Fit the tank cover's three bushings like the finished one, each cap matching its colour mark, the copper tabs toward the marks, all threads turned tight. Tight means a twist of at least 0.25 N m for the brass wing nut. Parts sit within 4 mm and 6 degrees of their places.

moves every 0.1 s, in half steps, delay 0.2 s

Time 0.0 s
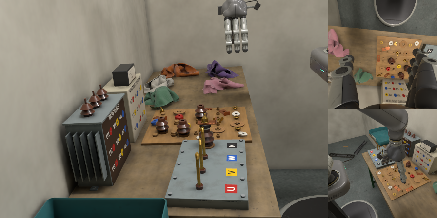C520 R567565598500600500489500401152t500408676i530590678m500590678r470590678e643450555

hold
Ri500503499r500503499
Ri500513494r500513494
Ri500520490r500520490
Ri500528482r500528482
Ri500522485r500522485
Ri500515489r500515489
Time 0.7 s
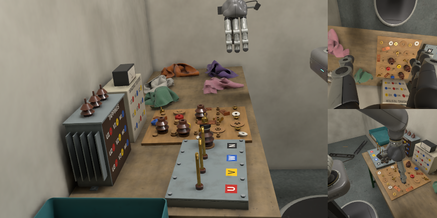C520 R567565598500600500489500401152t500408676i530609669m500590678r470609669e643450555

Ri500507494r500507494
hold
Rt500501500i500501499m500499500r500501499
R500500497t500509500m500491500
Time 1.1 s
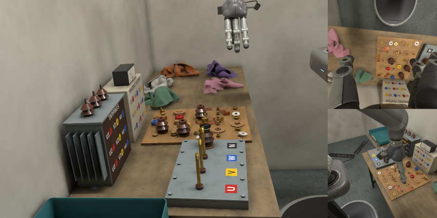C520 R567565598500600500489500401152t500407676i530622660m500590678r470622660e643450555

R499502493500496500500t500512500m500488500
R496508487500492500500t500511500m500489500
R495514480500490500500t500509499m500490499
R494524470500486500500t500508499m500489499
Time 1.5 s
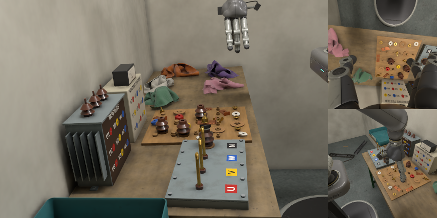C520 R566566597500600500492500400137t500418676i530622659m500578679r470622659e643450555

R494534462500482500500t500507500m500489500
R492548453500476500500t500506500m500488500
R488558446500472500500t500507500m500488500
R488566440500470500500t500508500m500488500
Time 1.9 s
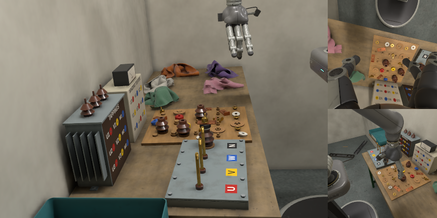C520 R565573588500600500506500400116t500426676i530623659m500565678r470623659e640450555

R490574439499470501500t500508500m500488500
R488578437499470501500t500509500m500488500
R488582437500468503500t500509500m500488500
R490582439500470503500t500509500m500488500
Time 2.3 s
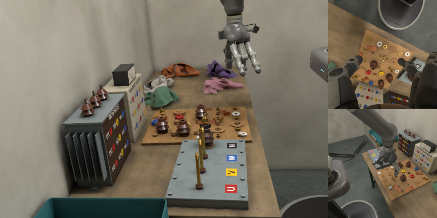C520 R562590575501600500529500404093t500435676i530623659m500551678r470623659e630452555

R491578446500474500500t500510500m500488500
R492574456500478500500t500510500m500488500
R493568463499482501500t500510500m500495500
R497558473499486501500t500511500m500495500
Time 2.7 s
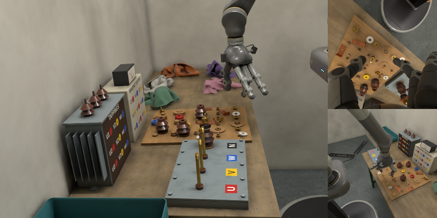C520 R560608563501600501548500412069t500445676i530623659m500537678r470623659e616457556

R497546481499490501500t500511500
R498534489t500512500
R499524496t500512500
R500516500500498500500t500504499m500493499
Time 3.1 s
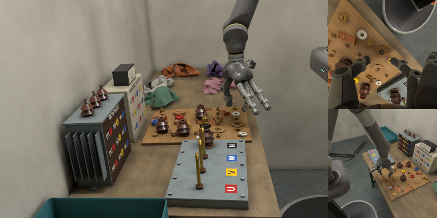C520 R559619558501600500555500416052t500457676i530623659m500532678r470623659e606462556

R500508500t500513496i500499501m500478493r500499501
Rt500504499i500502498m500496499r500502498
Ri500503497m500507501r500503497
Ri500503497r500503497
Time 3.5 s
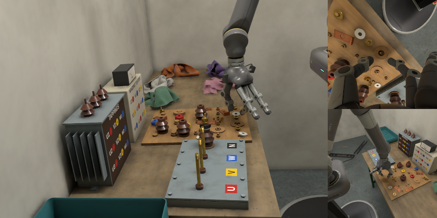C520 R559621558501600500556500417028t500467674i530622660m500519674r470622660e604464556

Rt500499501i500504497m500508502r500504497
hold
R500506500i500502498r500502498
R500516503
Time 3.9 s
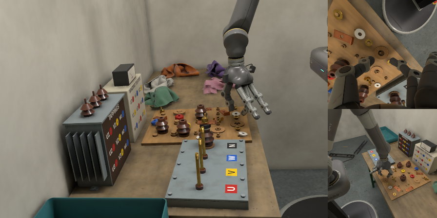C520 R559621558500600500556500417042t500466676i530624658m500531678r470624658e604464556

R499526501
R499534501
R500536500
R500530500
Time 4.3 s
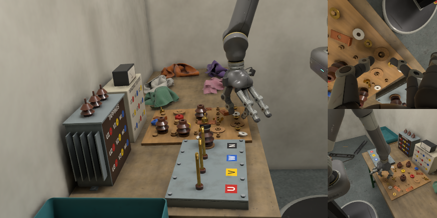C520 R559626558501600500556500417042t500466676i530625657m500532678r470625657e599467557

R501522501
R503514500m500499500
R500508500t500505500m500495500
R500504500
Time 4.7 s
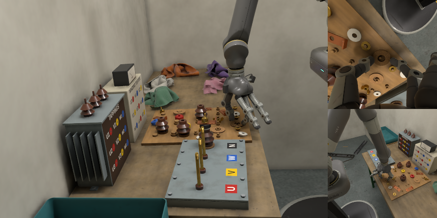C520 R559632558501600500556500417042t500466676i530625657m500532678r470625657e595470557

Rm500495500
Rt500505500m500495500
Rt500505500m500495500
Rm500495500
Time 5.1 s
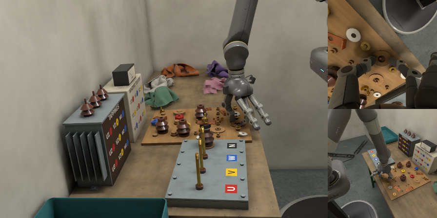C520 R559632558500600500556500417032t500471676i530625657m500526678r470625657e594471557

Rt500504500m500495500
Rt500501500m500497499
Rt500504499i500497503m500493498r500497503
Rt500507498i500493506m500489496r500493506
Rt500508497i500493506m500487495r500493506
R500496500i500492506r500492506
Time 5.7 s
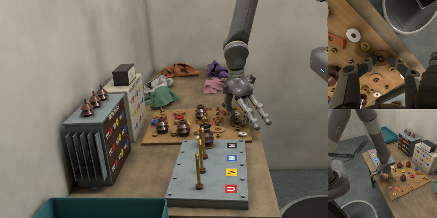C520 R559632558500600500556500417028t500473676i530624658m500524678r470624658e594471557

R500484500i500492506r500492506
R497460494i500492506m500488496r500492506
R491438484i500492505r500492505
R483424470i500492505r500492505e558460474
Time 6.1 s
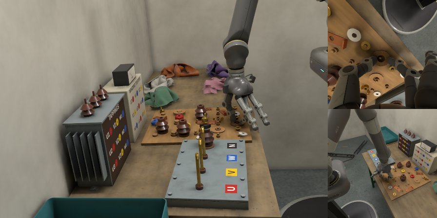C520 R559629558501600500556500417028t500473676i530614666m500524678r470614666e598468557

R472418455500498500500i500492505r500492505e557464467
R467420443i500492505r500492505
R461426438500498500500
R460430433
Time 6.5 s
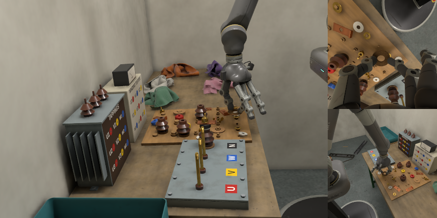C520 R555612550500600500556500417028t500473676i530604672m500524678r470604672e610460551

R459432432500498500500
R456438429499496501500
R454450423
R451466417499498499500
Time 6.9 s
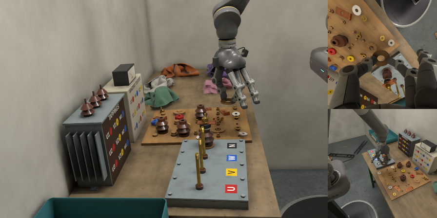C520 R546596535499600500558501418028t500473676i530600675m500524678r470600675e615457546

R448484412499496499500
R446496411500496500500
R447500413499496501500
R450502413499496501500
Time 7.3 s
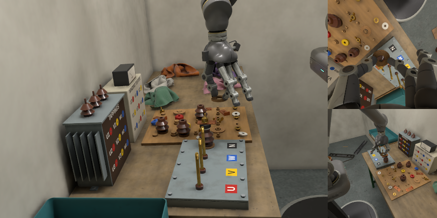C520 R535590516500600500560500420028t500473676i530600675m500524678r470600675e608461540

R451502417500496503500
R458508428
R467516443499498501500
R477520464
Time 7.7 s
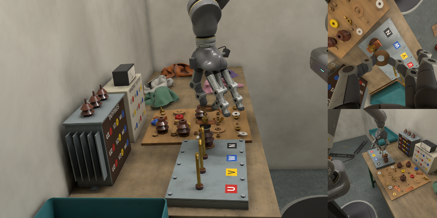C520 R524590497499600500562500421028t500473676i530600675m500524678r470600675e598469532

R488522481e487514482
R496520493
R499512499
R499504501
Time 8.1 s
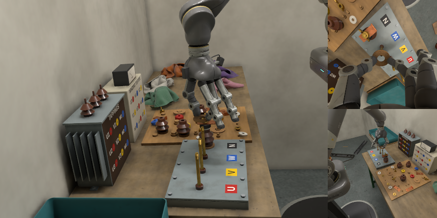C520 R520595490500600500562500422028t500473676i530600675m500524678r470600675e594473528

hold
hold
R500502500499500501500
R500508500
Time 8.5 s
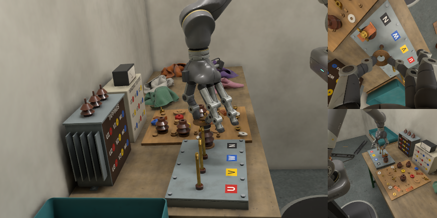C520 R519596490499600499562500422028t500473676i530600675m500524678r470600675e594473528

R501512501
R501516501
R500524500
R500532500
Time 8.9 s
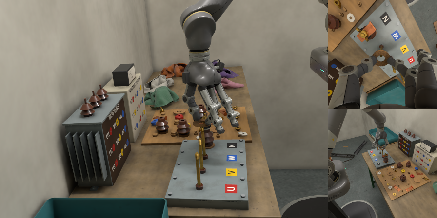C520 R519598490499600499562500422028t500473676i530600675m500524678r470600675e593474528

R500542500
R500550500
R500564500
R500574500
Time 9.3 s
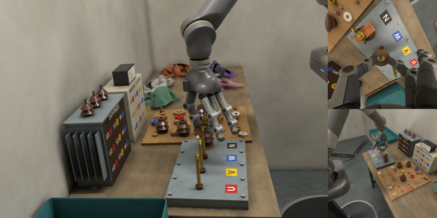C520 R519606490499600499562500422028t500473676i530600675m500524678r470600675e589478527

R501570501
R501556501
R501540501
R500528500
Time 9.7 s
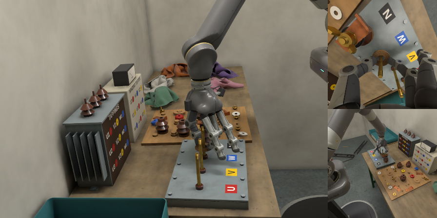C520 R519622490499600499562500422028t500473676i530600675m500524678r470600675e583485525

R500518500
R500510500
hold
R500502500
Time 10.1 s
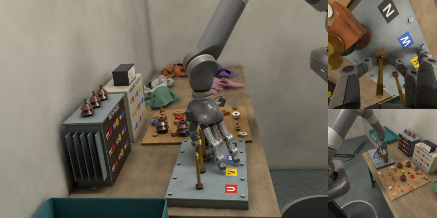C520 R519627490499600499562500422028t500473676i530600675m500524678r470600675e581488524

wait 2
Rt500507498i500502498m500489496r500503498
R500500500t500502499i500512493m500496498r500512493
R500498500t500497500i500519487m500504500r500519487
R500496500t500495500i500517489m500506500
R500486500t500494500i500511492m500507500r500510492
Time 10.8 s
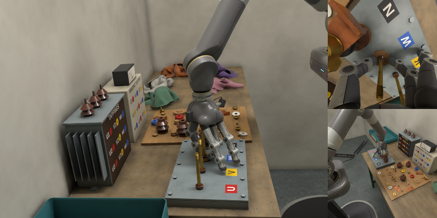C520 R519628490499600499562500422027t500473676i530606671m500524678r470607671e581488524

R501472501t500496500i500509492r500510492
R501446501m500502500r500507494
R501424504t500498500i500505496m500502500
R505410517500498500500i500503497
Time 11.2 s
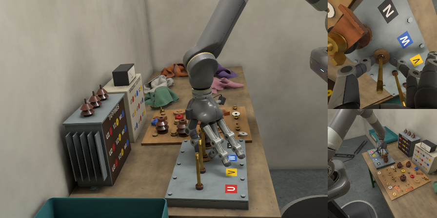C520 R520623490499600499562500422039t500468676i530620661m500530678r470622659e584484526

R510408532501496499500r500503497e547446525
R518414552501496499500i500505496e550448530
R524428570500494497500i500505496e551450540
R530458586500494497500e541460544
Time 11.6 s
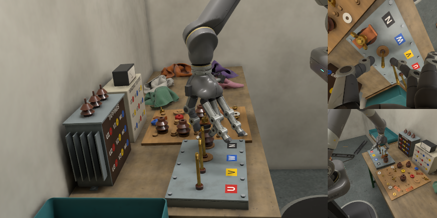C520 R521603495498600499564500423042t500466676i530619662m500532678r470621660e594472532

R530488595501492499500i500503497
R531516596501492499500
R531534596501492499500
R530546595501492499500
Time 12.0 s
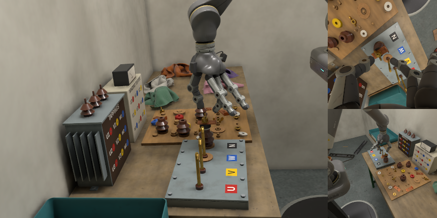C520 R527596514499600499568500427042t500466676i530624658m500532678r470622659e602465542

R530552592501494499500
R530554586501494499500
R528556580501494499500
R523552566501494499500
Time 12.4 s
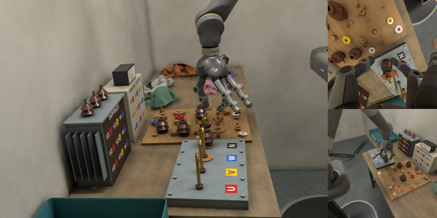C520 R534607535499600499572500431042t500466676i530625657m500532678r470622659e600465550

R515548549
R509538527
R504526510
R501514501501498501500
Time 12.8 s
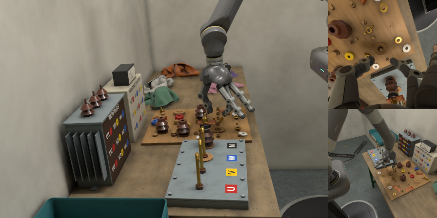C520 R539618548500600500575500434042t500466676i530625657m500532678r470622659e596469556

R500508500
R500502500500500500500
R500500500
hold
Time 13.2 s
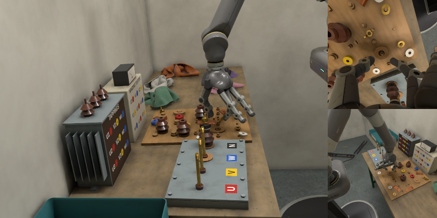C520 R539621549500600500575500434042t500466676i530625657m500532678r470622659e594470556

hold
R500510500500494500500
R500522500500490500500
R500532500500490500500
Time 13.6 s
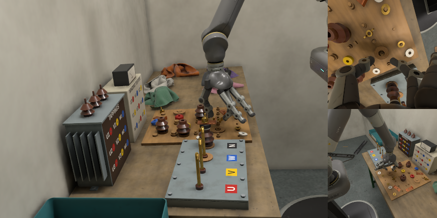C520 R539622549500600500576500435042t500466676i530625657m500532678r470622659e594471556

R500536500500494500500
R500532500e479520492
R500526500
R500518500
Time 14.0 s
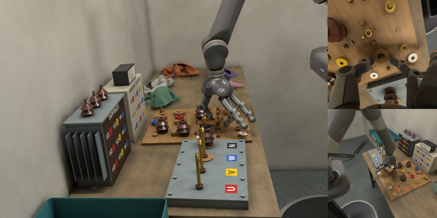C520 R539629549500600500579500439042t500466676i530625657m500532678r470622659e589475556

R500510500t500504500m500496500r500503498
R500506500t500505500
R500504500t500505500m500496500
Rt500505500m500496500
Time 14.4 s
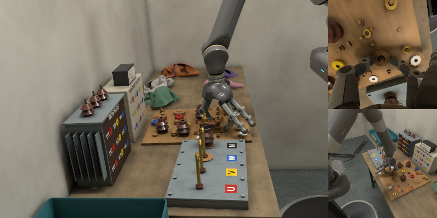C520 R539632549500600500579500439037t500468676i530625657m500529678r470623658e587477555

Rt500505500m500495500
Rt500505500
Rt500499500m500495500
Rm500495500
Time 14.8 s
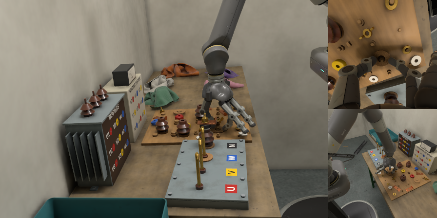C520 R539632549500600500579500439031t500472676i530625657m500526678r470625657e587477555

Rt500502499m500498499
Rt500506499i500498502m500495498r500498502
Rt500509498i500493506m500490497r500493506
R500500500t500510497m500488496
R500490500i500492506r500492506
R500476497i500492506r500492506
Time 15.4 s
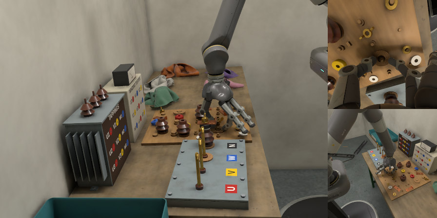C520 R539632549500600500579500439031t500472676i530620661m500526678r470620661e587477555

R498450489i500492506r500492506
R494426476500498500500i500492505r500492505
R488416457i500492505r500492505
R483416443500498500500i500492505r500492505
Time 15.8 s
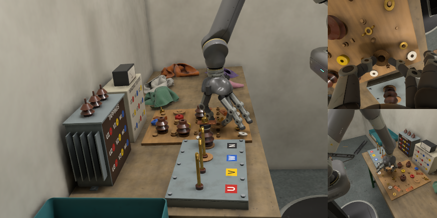C520 R538622546500600500580500440031t500472676i530611668m500527678r470611668e594471555

R479422433i500492505r500492505
R478426425499498499500i500492505r500492505
R476430421499496499500
R475434420500496500500
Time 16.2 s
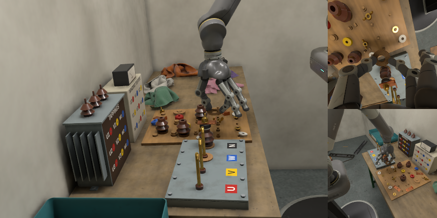C520 R534604531500600500581500441031t500473676i530601674m500527678r470601674e602465549

R474446413500496500500
R471460407e489508461
R470480403500496500500e476518457
R470494400500496500500e469526458
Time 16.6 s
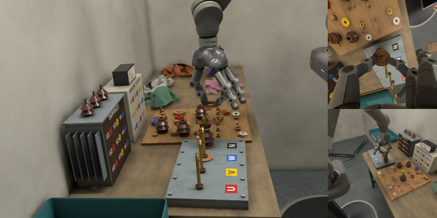C520 R528591512500600500582500443031t500473676i530598676m500527678r470598675e603464542

R470500400500496500500e465532456
R469500401500496500500e466534455
R471502401499496501500
R473504405499496501500
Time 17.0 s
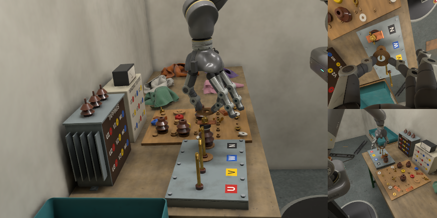C520 R521590489500600500584500446031t500473676i530598676m500527678r470598676e595471532

R476510424499496501500
R481518441
R489522464
R495522483
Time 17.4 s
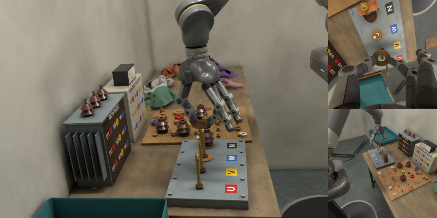C520 R516593472500600500585500448031t500473676i530598676m500527678r470598676e589480523

R499516496
R500508500
R500504500
R500502500500498500500
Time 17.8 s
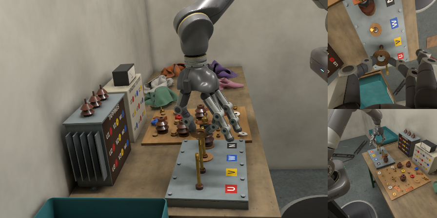C520 R516596469500600500585500448031t500473676i530598676m500527678r470598676e587482521

hold
hold
R499502501499500501500
R497506503
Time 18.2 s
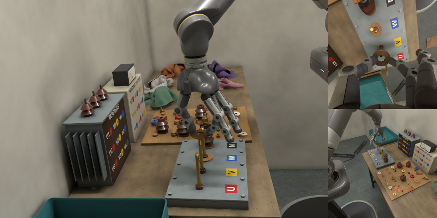C520 R516597469500600500586500448031t500473676i530598676m500527678r470598676e587482521

R500510503
R501516501
R500524500
R500532500
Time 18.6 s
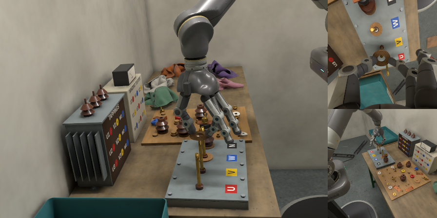C520 R515599470499600499586500448031t500473676i530598676m500527678r470598676e586483521

R500540500
R500550500
R501564501
R499572501
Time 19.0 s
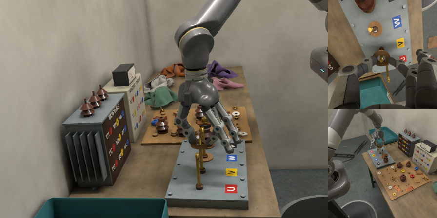C520 R515608469500600499586500448031t500473676i530598676m500527678r470598676e583487520

R500568500
R500556500
R500540500
R500528500
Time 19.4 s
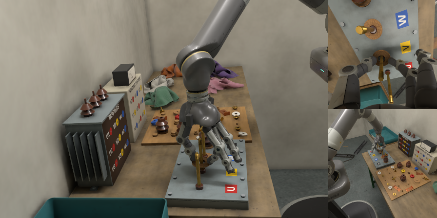C520 R515623470500600499586500448031t500473676i530598676m500527678r470598676e578495518

R501518501
R501510501
hold
hold
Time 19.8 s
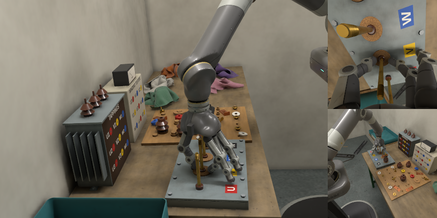C520 R515628470500600499586500448031t500473676i530598676m500527678r470598676e577497517

Rt500508498i500503498m500489497r500503498
R500500500t500503499i500512493m500494498r500512493
R500498500t500497500i500523484m500501500r500520487
R500496500t500495500m500504500r500516489
R500486500t500495500i500516487r500514489
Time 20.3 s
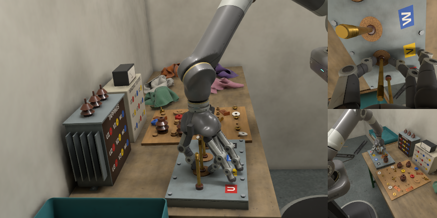C520 R515628470500600499586500448031t500472676i530609669m500526678r470608670e577497517

R500472503500502500500r500510491
R498448513500506500500t500499500m500501500r500508494e519466509
R498428527500510500500t500498500i500502499m500502500e528454518
R497416544499516499500e530446530
